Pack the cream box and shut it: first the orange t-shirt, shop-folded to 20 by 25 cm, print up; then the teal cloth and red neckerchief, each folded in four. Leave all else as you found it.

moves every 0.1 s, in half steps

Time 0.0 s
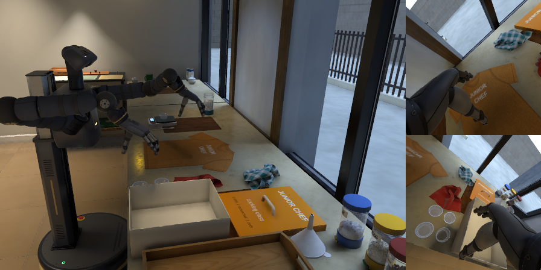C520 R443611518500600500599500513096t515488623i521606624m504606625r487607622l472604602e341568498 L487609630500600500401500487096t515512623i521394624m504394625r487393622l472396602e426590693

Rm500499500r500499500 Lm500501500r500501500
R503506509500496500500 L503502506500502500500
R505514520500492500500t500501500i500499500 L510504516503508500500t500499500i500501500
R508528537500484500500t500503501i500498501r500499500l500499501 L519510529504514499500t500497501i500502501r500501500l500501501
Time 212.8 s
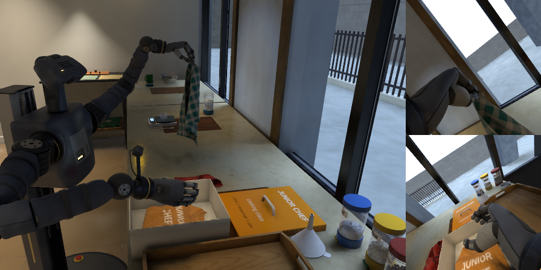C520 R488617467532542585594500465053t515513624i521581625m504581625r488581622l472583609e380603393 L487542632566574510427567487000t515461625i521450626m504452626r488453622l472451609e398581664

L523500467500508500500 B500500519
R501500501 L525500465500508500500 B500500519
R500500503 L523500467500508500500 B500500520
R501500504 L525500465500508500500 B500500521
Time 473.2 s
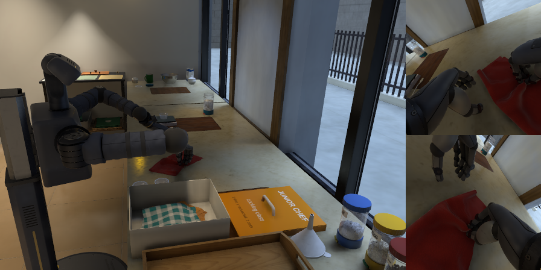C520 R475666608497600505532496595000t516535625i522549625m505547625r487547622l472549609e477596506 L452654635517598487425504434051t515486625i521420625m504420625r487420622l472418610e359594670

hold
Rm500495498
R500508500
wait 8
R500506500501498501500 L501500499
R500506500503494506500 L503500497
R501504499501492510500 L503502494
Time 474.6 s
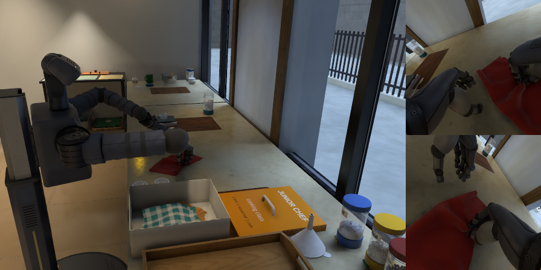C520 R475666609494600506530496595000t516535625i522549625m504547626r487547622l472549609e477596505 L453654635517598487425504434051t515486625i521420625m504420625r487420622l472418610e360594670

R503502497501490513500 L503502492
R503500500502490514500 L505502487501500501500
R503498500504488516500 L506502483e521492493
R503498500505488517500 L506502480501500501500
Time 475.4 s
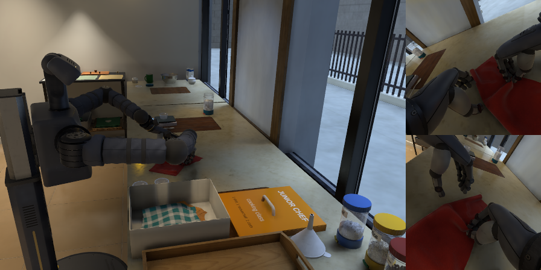C520 R475665609474596508515496599000t516535625i522549625m504547626r487547622l472549609e478605503 L455656626515598489425504434051t515486625i521420625m504420625r487420622l472418610e368594668

R503500500504492510500 L507512461501500501500
R503500500503492509500 L506514466501500501500
R500500500501492510500 L506516472503500503500
L505520482e524500488
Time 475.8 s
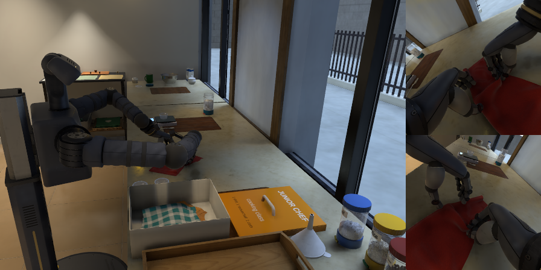C520 R475664609467594507510496599000t516535625i522549625m504547626r487546622l472549609e477609503 L456659619513599491425504434051t515486625i521420625m504420625r487420622l472418610e375595665

R500502500e500502500 L503524489
Re500494500 L503522494
L501518499
L500512500
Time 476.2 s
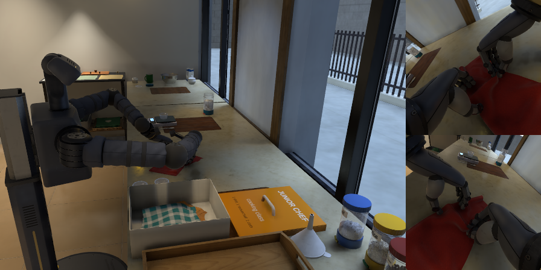C520 R475664609467594507510496599000t516535625i522549625m504547626r488546622l472549609e477609504 L457663618513599491425504434051t515486625i521420625m504420625r487420622l472418610e378596664

hold
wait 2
L500502500
L500504500
hold
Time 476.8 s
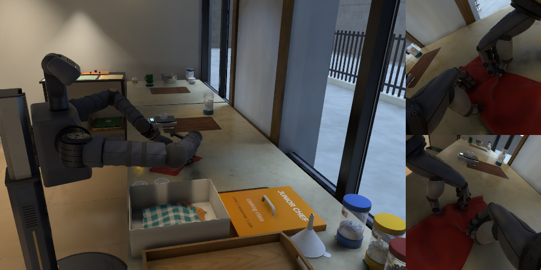C520 R475664609467594507510496599000t516535625i522549625m504547626r488546621l472549609e477609504 L457664618513599491425504434051t515486625i521420625m504420625r487420622l472418610e378596664

L500504500
L500504500
L500504500
L500504500
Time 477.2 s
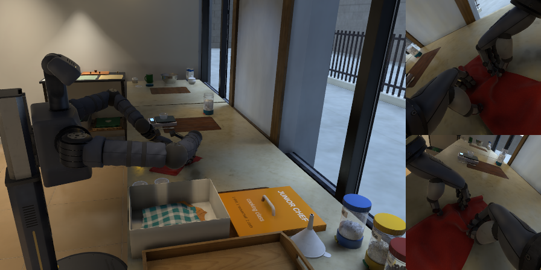C520 R475664609467594507510496599000t516535625i522549625m504547626r488546621l472549609e477609504 L457664618513599491425504434051t515486625i521420625m504420625r487420622l472418610e378597664

hold
L500504500
hold
L500504500
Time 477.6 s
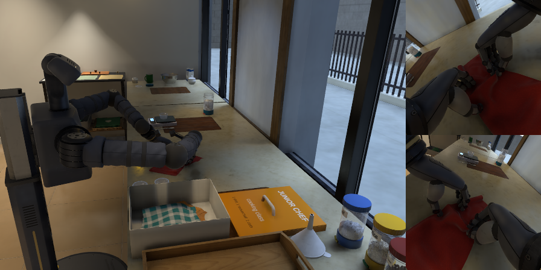C520 R475664609467594507510496599000t516535625i522549625m504547626r488546621l472549609e477609504 L457665618513599491425504434051t515486625i521420625m504420625r487420622l472418610e378597664

Lt500497500i500503500m500503500r500503500l500501500
L500502500t500495500i500505500m500505500r500505500l500504500
L500504500i500505500m500505500r500505500
Lt500495500i500505500m500505500r500505500l500504500
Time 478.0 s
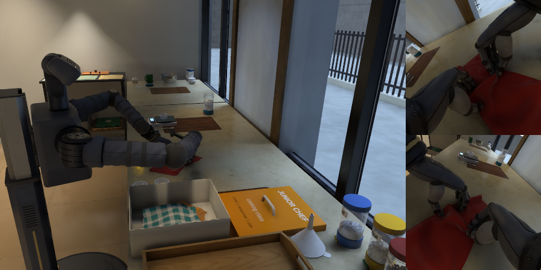C520 R475664609467594507510496599000t516535625i522549625m504547626r488546622l472549609e477609504 L457666618513599491425504434044t515483625i521424625m504424625r487424622l472421610e378598664

Lt500495500i500505500m500505500r500505500l501504500
L501506501i500505500m500505500r500505500l501504500
Lt500495500i500505500m500505500r500505500l500504500
L500506500t500495500i500505500m500505500r500505500l500504500
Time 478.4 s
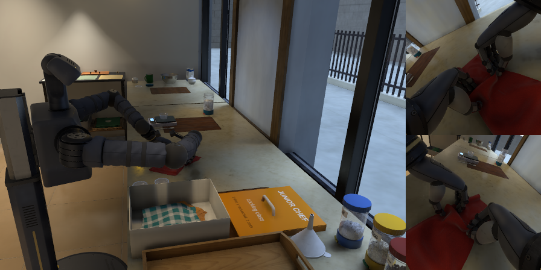C520 R475664609467594507510496599000t516535625i522549625m504547626r488546622l472549609e477609504 L457666618513599491425504434036t515480625i521429625m504429625r487429622l473425610e378598664

Lt500495500i500505500m500505500r500505500l500504500
Lt500494500i500505500m500505500r500505500l500504500
Lt500494500i500505500m500505500r500505500l500505500
Lt500494500i500506500m500505500r500505500l500505500
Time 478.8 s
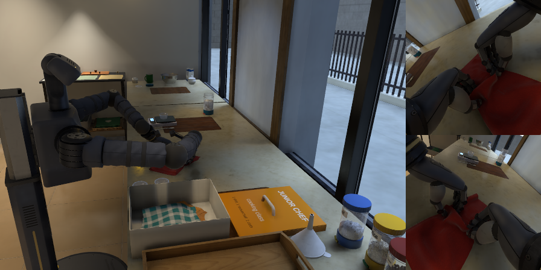C520 R475664609467594507510496599000t516535625i522549625m504547626r488546622l472549609e477609504 L457666618513599491425504434023t516474625i521436626m504436626r487436622l472430610e379598664

Lt499494500i500506500m500506500r500505500l500505500
Lt499494500i500506500m500506500r500505500l500506500
L499508501t499494500i500506500m500506500r500505500l500506500
Lt500494500i500506500m500506500r500505500l500506500
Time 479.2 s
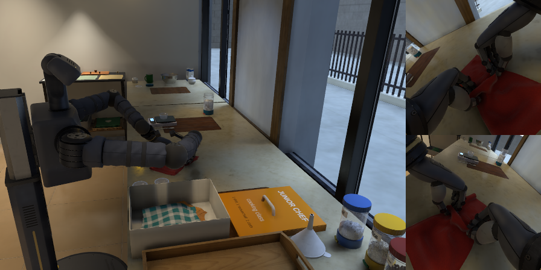C520 R475664609467594507510496599000t516535625i522549625m504547626r488546622l472549609e477609504 L457666618513599491425504434012t515469625i521442626m504442626r487441622l472436610e379598664

L499506501t500493500i500506500m500506500r500505500l500506500
Lt499492499i500507499m500506500r500506500l500506500
Lt499491499i500507498m500506499r500506500l500506500
L500508500t499491499m500506499r500506500l500506500
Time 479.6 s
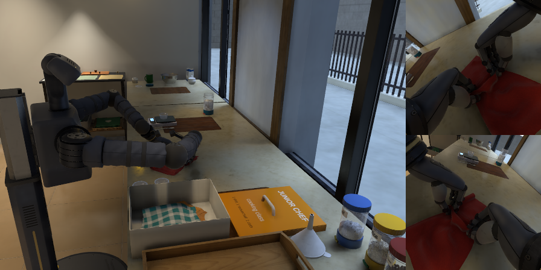C520 R475664609467594507510496599000t516535625i522549625m504547626r488546622l472549609e477609504 L457666618514599491425504434001t516464626i521449626m504449626r487448622l472445610e378598664

Lt499490497m500502499r500505499l500506500
Lt500485495i499508497m501503498
Lt500480493i498512496m501504498
Lt500480493
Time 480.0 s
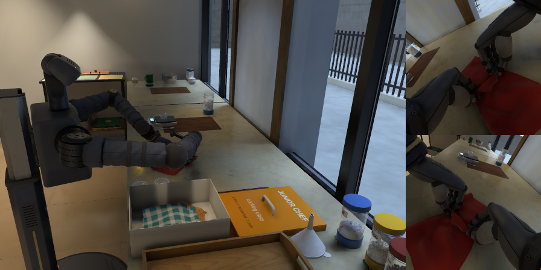C520 R475664609467594507510496599000t516535625i522549625m504547626r488546622l472549609e477609504 L457666618514599491425504434000t516463626i521448626m504450625r487452622l472450610e379598663

hold
Lm500504498
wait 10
R500496500 L499504501
R500490500501498499500 L499498501499502499500
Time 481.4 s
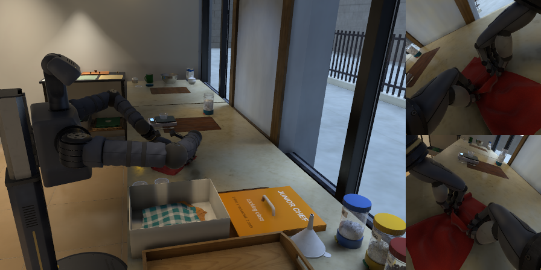C520 R475664608467594507510496599000t516535625i522549625m504547626r487547622l472549609e477609503 L457666618513599491425504434000t516463626i520448626m504450625r487453621l472451610e379598663

R501482501500498497500 L499490501497502497500
R500476500499498496500 L499482501497502497500
R499470501500498494500 L497474500494502497500
R499470499500500494500 L497470500
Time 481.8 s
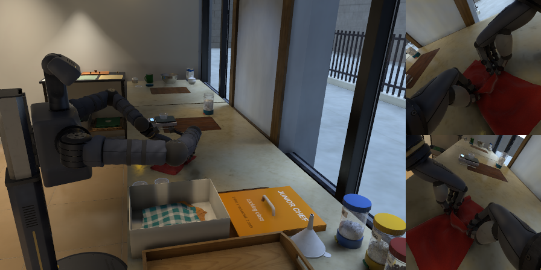C520 R475659609470595507508495600000t516536625i522549625m504547626r487547622l472549609e477606503 L457661618516598488424504435000t516462626i520448626m504451625r487453621l472451610e376597665

R500468500500500494500 L499470501497502497500
R500468500499498496500 L500472500
R500468500 L500470500499500499500
R500468500500498497500e501476501 L500470500499500499500
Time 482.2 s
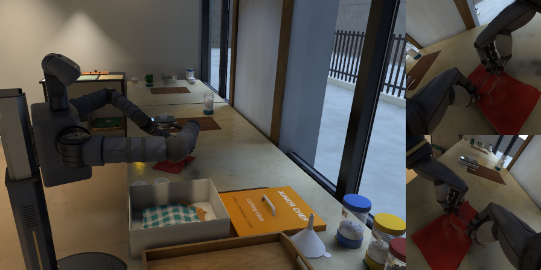C520 R475652609472596506507496600000t516536625i522549625m504547626r487547622l472549609e478602503 L457655618517598486424504436000t516462626i520448626m504451625r487453621l472451610e374594666

R499470499 L499470501499500499500e493482501
R499470499500500497500 L500470500e491478503
R500470500500500497500 L500470500499502499500e493484501
R501468501 L499472499497502500500e493488501
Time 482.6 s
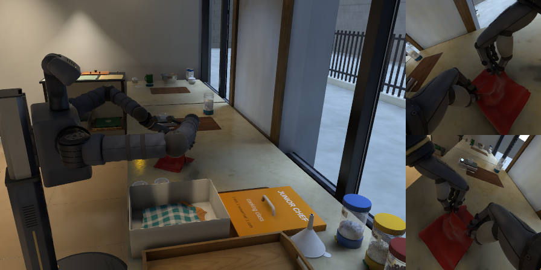C520 R475646609475597506507495600000t516536625i522549625m504547626r487547622l472549609e478598503 L457648618518597485423504436000t516462626i520448626m504451625r487453621l472451610e372591666

R499466501500498497500 L499470501e493486501
R499470499 L499470501499500499500e490484501
R500468500500498497500 L500468500
R500470500 L499468499499500499500
